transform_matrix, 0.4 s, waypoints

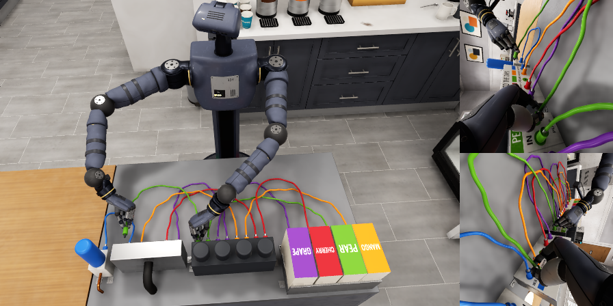R 649 -422 960, 68 -10 -73, -4 98 -17, 0, tips 13 42 123, 15 59 127, 7 45 62, -11 44 56, -22 42 51. L 704 -133 922, 60 -6 -80, 3 100 -5, 0, tips 19 -44 123, 18 -61 127, 7 -45 63, -10 -43 55, -22 -42 51. Base. Camera 1167 -15 2052, -62 2 -79, 5 100 -2
right matrix: -0.731 -0.044 0.681 0.649 -0.149 0.984 -0.096 -0.422 -0.666 -0.171 -0.726 0.960; gripper: 0.000; thumb: 0.013 0.042 0.123; index: 0.015 0.059 0.127; middle: 0.007 0.045 0.062; ring: -0.011 0.044 0.056; little: -0.022 0.042 0.051
left matrix: -0.802 0.028 0.597 0.704 -0.007 0.998 -0.055 -0.133 -0.598 -0.049 -0.800 0.922; gripper: 0.000; thumb: 0.019 -0.044 0.123; index: 0.018 -0.061 0.127; middle: 0.007 -0.045 0.063; ring: -0.010 -0.043 0.055; little: -0.022 -0.042 0.051
base: 0.000 0.000 0.000

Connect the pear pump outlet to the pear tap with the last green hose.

right matrix: -0.734 -0.044 0.678 0.655 -0.150 0.984 -0.099 -0.421 -0.663 -0.175 -0.728 0.956; thumb: 0.018 0.060 0.116; index: 0.021 0.032 0.116; middle: 0.007 0.045 0.063
left matrix: -0.786 -0.012 0.618 0.703 -0.036 0.999 -0.026 -0.133 -0.617 -0.043 -0.786 0.922; thumb: 0.022 -0.082 0.098; index: 0.026 -0.013 0.097; middle: 0.007 -0.045 0.062; ring: -0.010 -0.043 0.056; little: -0.021 -0.040 0.052
base: 0.000 0.000 0.001
